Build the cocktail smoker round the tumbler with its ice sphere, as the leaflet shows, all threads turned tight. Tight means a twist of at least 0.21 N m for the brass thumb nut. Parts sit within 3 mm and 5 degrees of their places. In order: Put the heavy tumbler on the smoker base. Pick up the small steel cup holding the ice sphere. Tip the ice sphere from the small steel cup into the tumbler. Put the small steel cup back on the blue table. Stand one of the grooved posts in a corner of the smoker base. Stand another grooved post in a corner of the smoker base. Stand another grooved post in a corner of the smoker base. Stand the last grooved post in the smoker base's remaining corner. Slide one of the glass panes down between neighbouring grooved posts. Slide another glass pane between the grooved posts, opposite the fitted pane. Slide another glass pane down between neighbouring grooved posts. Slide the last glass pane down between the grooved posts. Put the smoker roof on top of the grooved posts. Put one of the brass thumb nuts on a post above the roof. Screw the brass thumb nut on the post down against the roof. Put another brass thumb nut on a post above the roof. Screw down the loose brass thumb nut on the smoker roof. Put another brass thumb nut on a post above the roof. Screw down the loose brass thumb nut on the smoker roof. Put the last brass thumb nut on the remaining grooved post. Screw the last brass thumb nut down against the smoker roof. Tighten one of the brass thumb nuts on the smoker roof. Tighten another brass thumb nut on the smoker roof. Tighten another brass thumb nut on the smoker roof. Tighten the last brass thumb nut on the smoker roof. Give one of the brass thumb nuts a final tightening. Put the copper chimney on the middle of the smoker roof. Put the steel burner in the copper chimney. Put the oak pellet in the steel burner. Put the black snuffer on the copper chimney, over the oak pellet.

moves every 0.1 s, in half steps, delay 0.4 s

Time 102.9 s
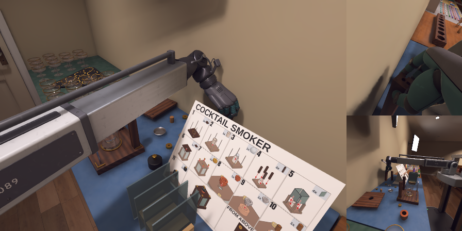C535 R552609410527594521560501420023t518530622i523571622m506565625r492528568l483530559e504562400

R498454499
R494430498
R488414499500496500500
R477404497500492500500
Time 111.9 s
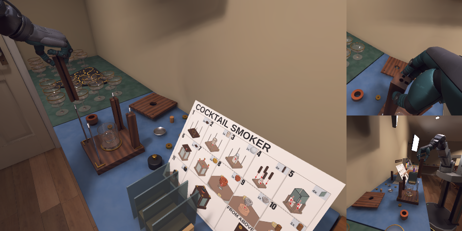C535 R408555408482593533571489570023t516529622i522569622m506565624r492528564l483531556e403520346

hold
R503500500
hold
hold
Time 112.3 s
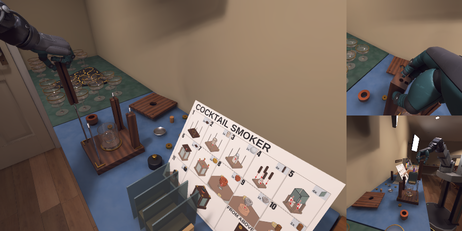C535 R408558408476590536570491571023t516529622i522569622m506565624r492528564l483531556e405524344

hold
R500500500
R497502498
R498504499
R503504500
R503506500
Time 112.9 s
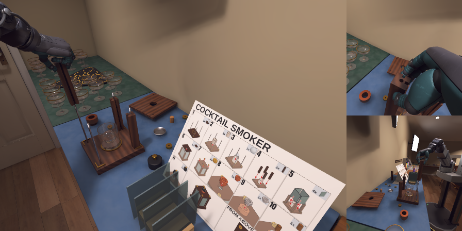C535 R408558408476590536570490571023t515529622i522568622m506565624r492528564l483531556e405525344

R503508500
R504508501
R506508499
R503498500
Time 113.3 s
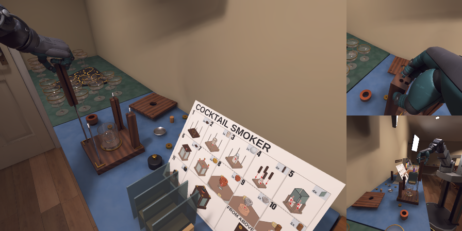C535 R407559408476590536570490571023t515529622i522568622m506565624r492528564l483531556e405526344

R502498501
hold
hold
hold
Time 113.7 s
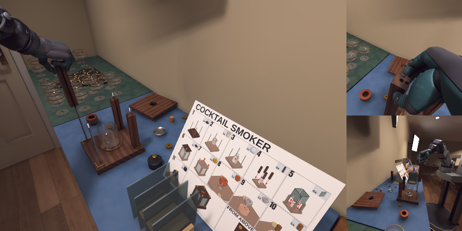C535 R407560408476590536570490571023t515529622i522568622m506565624r492528564l483531556e405526343

hold
R504492501
R504486501
R504490501
hold
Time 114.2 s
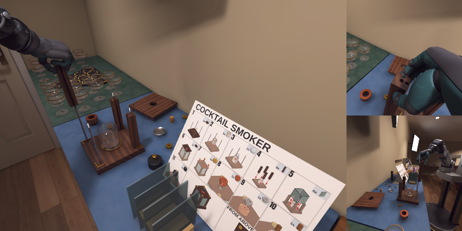C535 R407560408476590536570490571023t515529622i522568622m506565624r492528564l483531556e405526344

hold
hold
R505500496
R505502496
